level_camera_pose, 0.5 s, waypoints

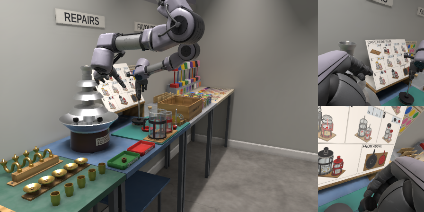R -124 311 1583, 0 100 0, -14 0 99, 19, tips 14 28 124, 22 62 125, 5 62 124, -12 43 56, -28 40 51. L -188 151 1120, 38 68 63, 69 25 -68, 96, tips 15 11 123, 26 -103 125, 5 -104 125, -16 -104 122, -40 -101 104. Base. Camera 513, 0 23 97, 100 -1 0
R469578646500600500486500599019t500500500i500500500m500500500r500500500l500500500 L453538530538568563569525432096t500500500i500500500m500500500r500500500l500500500 B500500500

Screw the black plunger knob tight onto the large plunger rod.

R469579646500600500580500560004t506540480i498478491m500480490r500499501 Lt500500501i500498500
